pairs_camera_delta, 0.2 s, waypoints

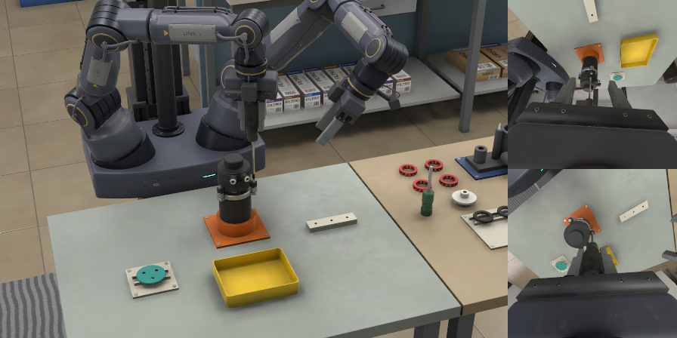R -3 -98 1817, 2 86 52, 99 5 -12, 29. L 151 -82 1817, -56 69 46, -5 52 -85, 61. Base. Camera 1146, -2 -85 -52

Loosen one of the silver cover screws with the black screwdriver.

R: position x=+0 y=+3 z=+1 rotation rx=+0.2 ry=-0.2 rz=+0.3 grip=-10 | L: position x=+1 y=+0 z=+0 rotation rx=+0.2 ry=-0.1 rz=+0.1 | base forward=+0 left=+0 turn_left=+0.0
